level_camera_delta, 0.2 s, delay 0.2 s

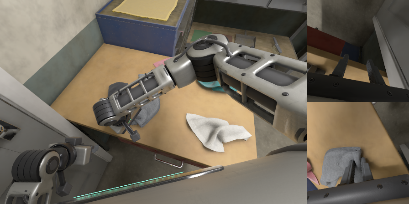R -71 516 243, 27 91 32, -58 42 -70, 17. L -236 504 128, 4 91 41, -100 0 9, 46. Base. Head -12 57. Camera 1337, 0 84 54, 100 0 0

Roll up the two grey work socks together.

R500504501499500500486 L500500500 B500500500 E501500
